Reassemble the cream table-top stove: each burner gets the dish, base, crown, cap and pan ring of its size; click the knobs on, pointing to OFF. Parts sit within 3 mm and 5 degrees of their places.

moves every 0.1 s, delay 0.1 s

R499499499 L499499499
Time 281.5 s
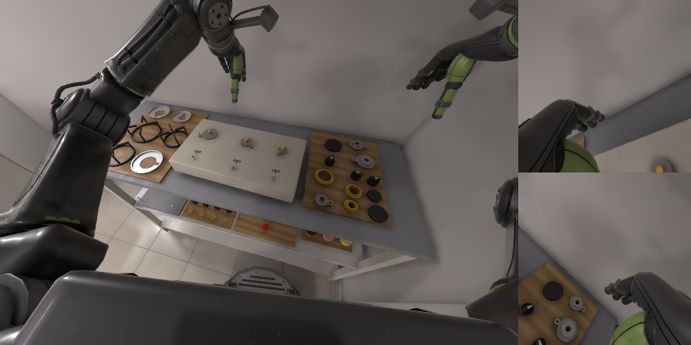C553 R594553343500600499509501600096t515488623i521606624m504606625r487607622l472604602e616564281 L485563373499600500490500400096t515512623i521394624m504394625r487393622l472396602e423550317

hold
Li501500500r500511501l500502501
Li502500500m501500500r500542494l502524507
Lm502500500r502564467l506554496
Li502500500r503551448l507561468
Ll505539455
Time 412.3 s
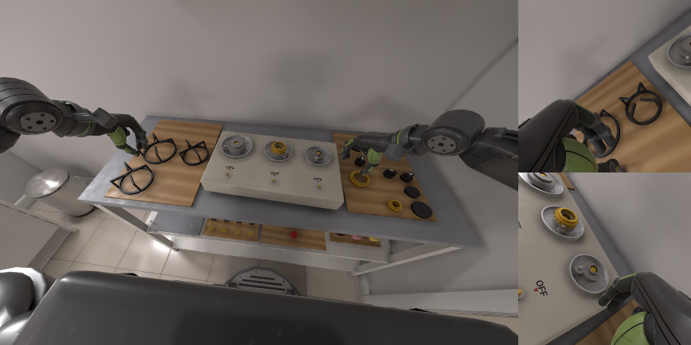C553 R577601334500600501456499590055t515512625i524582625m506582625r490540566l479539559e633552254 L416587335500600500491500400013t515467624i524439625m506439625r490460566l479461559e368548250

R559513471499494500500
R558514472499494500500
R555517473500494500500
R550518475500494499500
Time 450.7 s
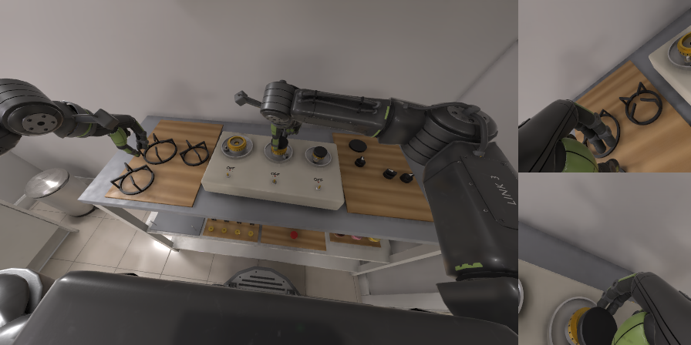C553 R519598359500600500543500590051t514511625i524577625m506578625r490543556l478541551e580550308 L416588335500600500491500400013t515467624i524439625m506439625r490460566l479461559e369548250

hold
R501509505
R502518510
R502519508
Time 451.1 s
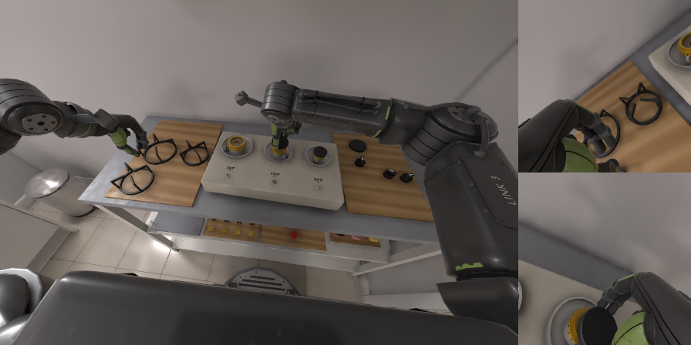C553 R519600360500600500543500590051t514511625i524577625m506578625r490543556l478541551e580550308 L416588335500600500491500400013t515467624i524439625m506439625r490460566l479461559e369548250

R501513502
R500506499
hold
hold
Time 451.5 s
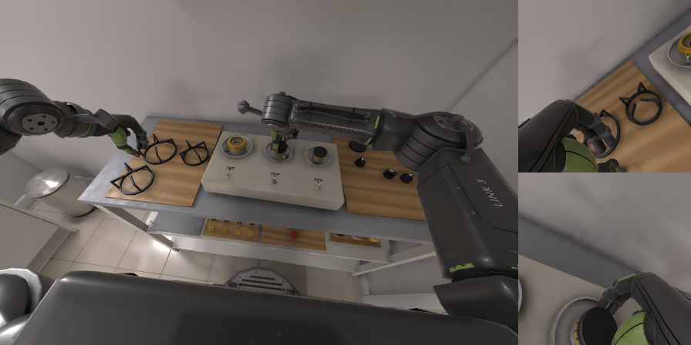C553 R519606362500600500543500590051t514511625i524577625m506578625r490543556l478541551e579554308 L416588335500600500491500400013t515467624i524439625m506439625r490460566l479461559e369548249

hold
Rt501514498i499493499m500493498
R501498499t500505500i500498500m500498500
Rt500499500i500501500m500501500
Rt500497500i500503500m500503500
Rt500495500i500505500m500505500
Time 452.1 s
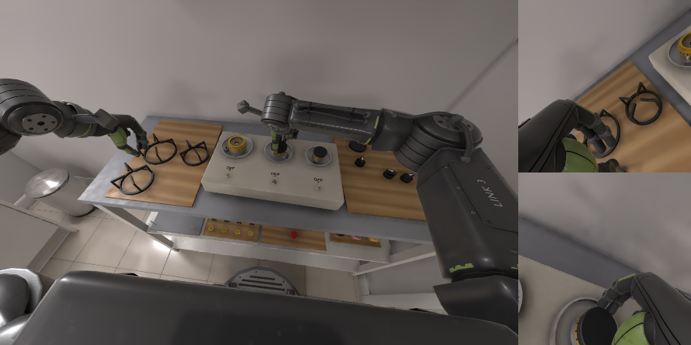C553 R519606362500600500543500590053t514510624i524577626m506579626r490543556l478541551e579554308 L416588335500600500491500400013t515467624i524439625m506439625r490460566l479461559e369548250

Rt501494500i500509500m500508500r500499502l500500503
R501498498t501498500i500506500m500505500r500498506l500499503
R501492499t501491500i500513500m500512500r500499504l501498506
R502483499t500493500m500510500l500499504
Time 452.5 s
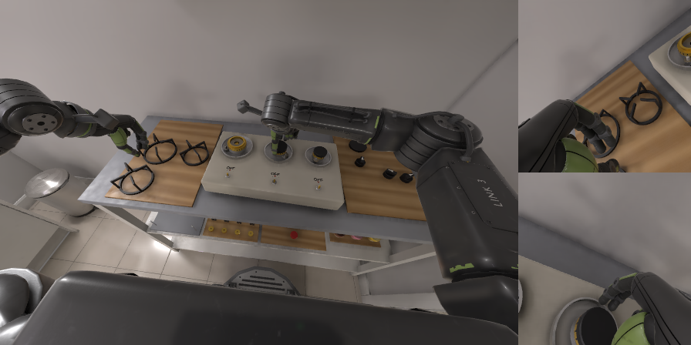C553 R519606362500600500543500590066t515505625i524586626m506586625r490542559l478541553e579554308 L416588335500600500491500400013t515467624i524439625m506439625r490460566l479461559e369548250

R512473502t500494500r500500502l500500503
R525466505l500500502e517481494 Le500500500
R543475510r500500502e529484489
R557490513r500500502
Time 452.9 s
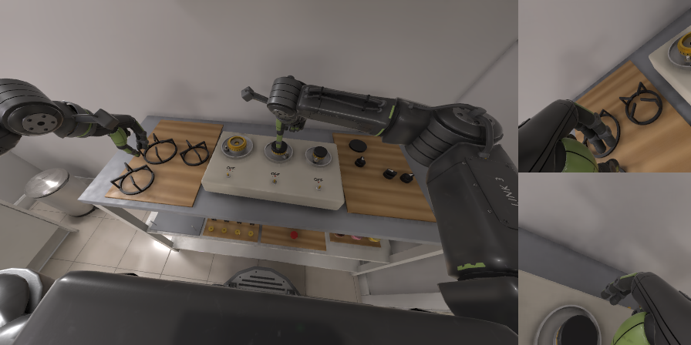C553 R524596363500600500543500590083t515498625i524595626m506596625r490541562l478540557e583549307 L416588335500600500491500400013t515467624i524439625m506439625r490460566l479461559e369548250

R565503515r500500502l501500501
R565508516r500500502
R563510516e531506481
R563513515r500499501l500499501e527505481
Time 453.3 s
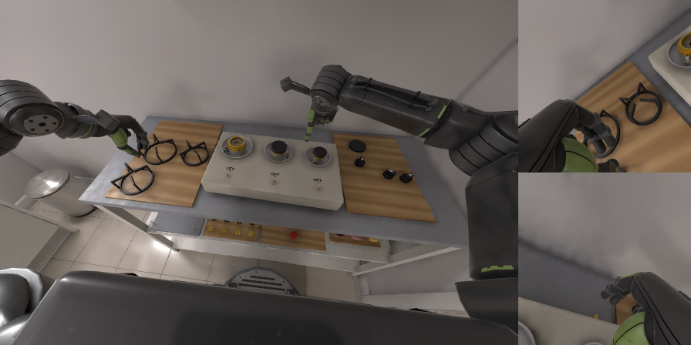C553 R549596370500600500543500590083t515498625i524595626m506596625r490541564l479540559e599549299 L416588335500600500491500400013t515467624i524439625m506439625r490460566l479461559e368548250

R563516515r500499501e523507482
R562517514e518509485
R562518515e515508486
R561520515
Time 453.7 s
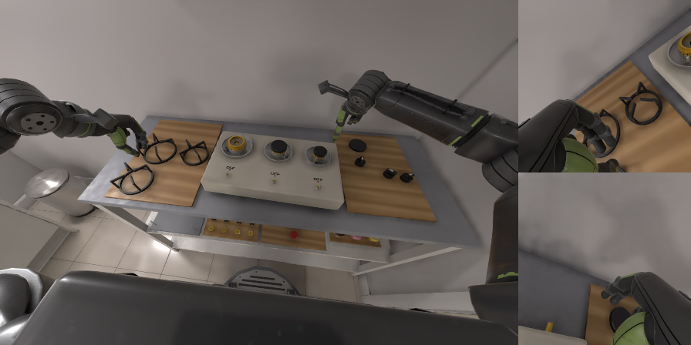C553 R576602377500600499543500590083t515498625i524595626m506596625r490540566l479539560e610552291 L416588335500600500491500400013t515467624i524439625m506439625r490460566l479461559e368548249

R559523514
R553522513
R539520509
R522515505
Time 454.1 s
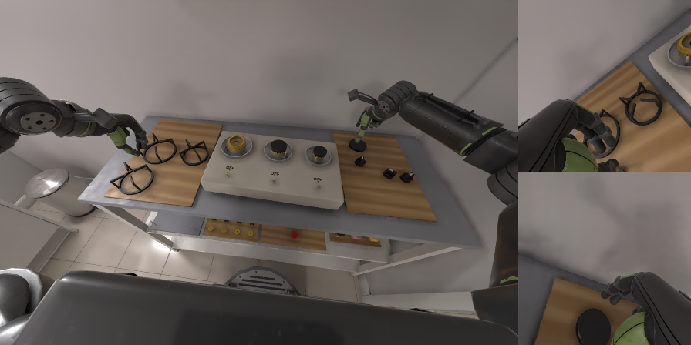C553 R601611384500600499543501590083t515498625i524595626m506596625r490540566l479539560e612556288 L416587335500600500491500400013t515467624i524439625m506439625r490460566l479461559e368548250

R509508502
hold
R500499499
hold
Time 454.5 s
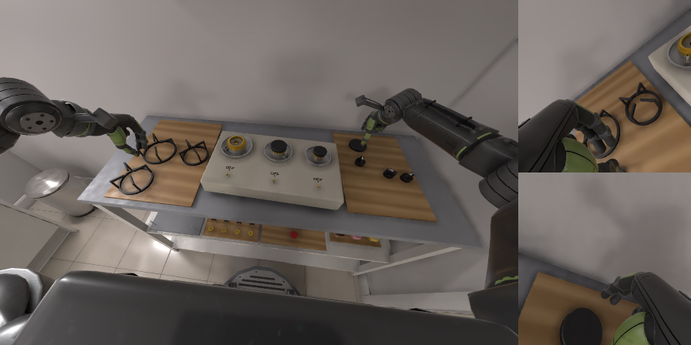C553 R607616385500600500543500590083t515498625i524595626m506596625r490540566l479539560e612558288 L416587335500600500491500400013t515467624i524439625m506439625r490460566l479461559e368548249

R500500499
R501507500501500500500
R502517501
R502523501
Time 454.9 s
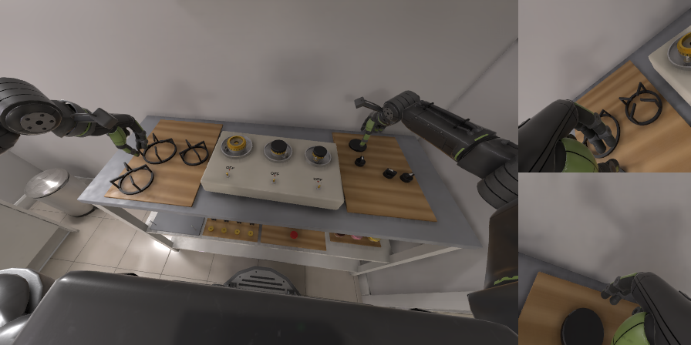C553 R608618386500600501543499590083t515498625i524595626m506596625r490540566l479539560e612559288 L416587335500600500491500400013t515467624i524439625m506439625r490460566l479461559e368548250

R502524501t500502500i500498500m500498500
R501521500t500503501i500499500e494507504
R501518499t500501500i500499500
R500510499t500504500i500498500m500498500l500500499
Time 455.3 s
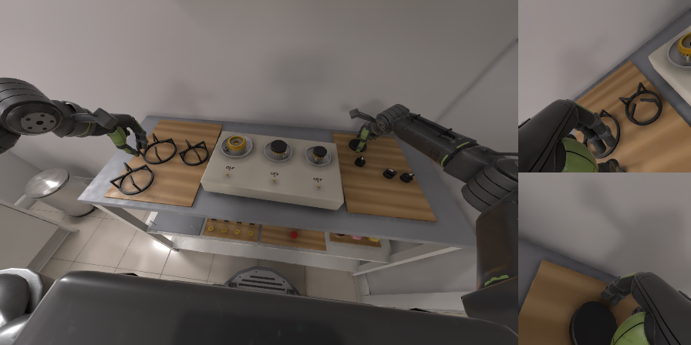C553 R608628387500600501543499591080t515499625i524594626m506594625r490540566l479539560e609564289 L416588335500600500491500400013t515467624i524439625m506439625r490460566l479461559e368548249

R500504498t500510501i499495501m500495500r500500497l501501498
Rt501517501i499492501m500492500l501500497
Rt501512500m500493500r500500497l501501497
Rt501509500i500497500r500500497
